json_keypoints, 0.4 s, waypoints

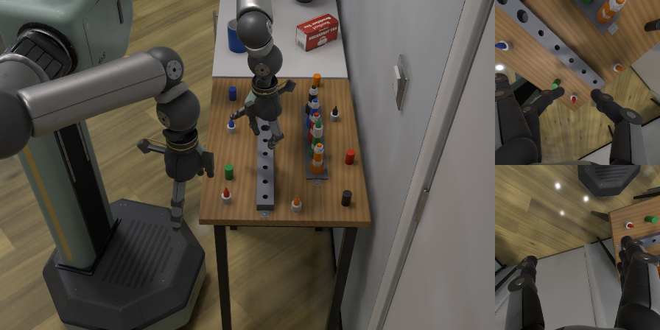R 418 -301 261, 0 0 -100, 0 100 0, 126, tips 0 -75 145, 23 74 147, 0 74 147, -23 74 147. L 504 -3 171, 0 1 -100, 78 -63 -1, 41, tips 0 30 145, 23 -100 131, 0 -28 147, -23 -99 132. Base. Camera 734 -1008 1156, -18 66 -73, 97 25 -1
{"right": {"points": [417.8, -301.5, 380.6, 417.5, -374.4, 260.6, 417.6, -228.3, 260.7], "thumb": [0.0, -75.3, 145.1], "index": [23.0, 73.6, 146.7], "middle": [0.0, 73.6, 146.7], "ring": [-23.0, 73.6, 146.7]}, "left": {"points": [504.7, -5.0, 291.4, 528.2, -22.5, 171.1, 480.6, 15.7, 171.7], "thumb": [0.0, 30.3, 144.9], "index": [23.0, -100.4, 131.3], "middle": [0.0, -28.4, 146.7], "ring": [-23.0, -99.3, 132.1]}, "base": [0.0, 0.0, 0.000]}

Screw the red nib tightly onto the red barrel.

{"right": {"points": [418.0, -301.2, 380.8, 417.8, -374.2, 260.8, 417.9, -228.1, 260.8]}, "left": {"points": [446.4, -70.1, 249.3, 476.1, -70.0, 129.1, 415.0, -67.2, 129.5], "thumb": [0.0, 30.3, 144.8], "index": [23.0, -103.2, 128.5], "middle": [0.0, -28.7, 146.8], "ring": [-23.0, -102.8, 128.7]}}
